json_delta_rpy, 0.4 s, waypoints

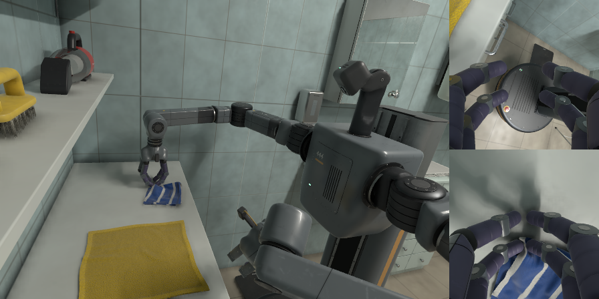R 619 -463 882, 2 -7 -100, -99 -15 -1, 6, tips 22 -12 176, 22 13 176, -22 12 175, -22 -11 175. L 395 92 955, -14 -63 -76, -87 -30 40, 45, tips 22 32 176, 22 -33 176, -22 -32 176, -22 32 176. Camera 690 588 1445, -32 -88 -35, -95 30 11

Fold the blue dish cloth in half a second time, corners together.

{"right": {"position": {"x": 0.6, "y": -0.9, "z": -1.5}, "rotation": {"roll": 0.1, "pitch": 0.0, "yaw": 0.0}, "grip": 0.15, "thumb": {"thumb_x": 0.0, "thumb_y": -9.2, "thumb_z": 0.1}, "index": {"index_x": 0.0, "index_y": 9.4, "index_z": 0.4}, "middle": {"middle_x": 0.0, "middle_y": 15.4, "middle_z": 1.7}, "ring": {"ring_x": 0.0, "ring_y": -16.7, "ring_z": 2.8}}, "left": {"position": {"x": 0.8, "y": -0.2, "z": -0.1}, "rotation": {"roll": 0.0, "pitch": 0.1, "yaw": 0.0}, "thumb": {"thumb_x": -0.2, "thumb_y": 0.3, "thumb_z": -0.2}, "index": {"index_x": 0.0, "index_y": -0.9, "index_z": 0.1}, "middle": {"middle_x": 0.0, "middle_y": -0.1, "middle_z": -0.1}, "ring": {"ring_x": 0.0, "ring_y": 0.3, "ring_z": 0.1}}}
